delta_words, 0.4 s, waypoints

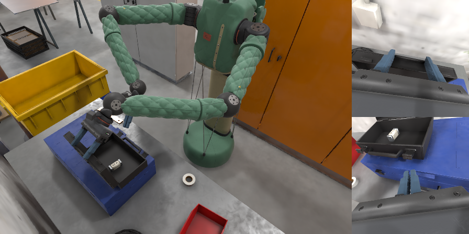R -253 860 760, -25 50 -83, -96 0 29, 4. L -350 680 484, -58 50 -64, -74 0 67, 72. Camera 1021, 0 72 69, 100 0 0

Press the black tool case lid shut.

R right 1 up 1 open 3 L right 66 down 4 away 70 tipaway 3 cw 1 tipright 3 close 4
